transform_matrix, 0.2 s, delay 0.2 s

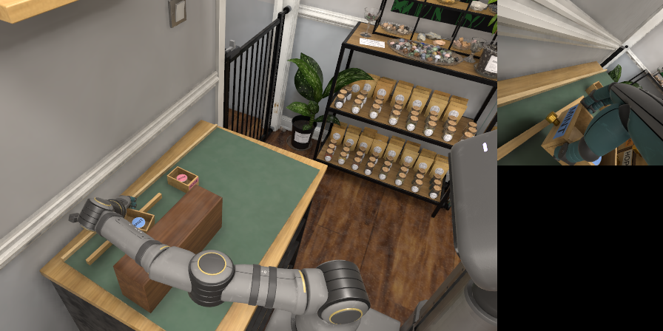R 666 -24 102, 8 -11 -99, 24 -96 13, 53, tips 13 6 105, 18 71 105, 3 72 105. Base. Camera 100 436 939, 29 -68 -68, -89 -45 7
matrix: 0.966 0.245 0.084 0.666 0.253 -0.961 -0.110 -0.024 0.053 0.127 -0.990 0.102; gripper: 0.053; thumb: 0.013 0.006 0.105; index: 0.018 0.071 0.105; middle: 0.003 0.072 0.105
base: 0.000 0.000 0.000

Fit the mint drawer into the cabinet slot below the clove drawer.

matrix: 0.966 0.245 0.083 0.666 0.253 -0.961 -0.109 -0.026 0.053 0.126 -0.991 0.102; gripper: 0.038; thumb: 0.014 0.029 0.102; index: 0.017 0.056 0.104; middle: 0.004 0.063 0.104
base: 0.000 0.007 0.000
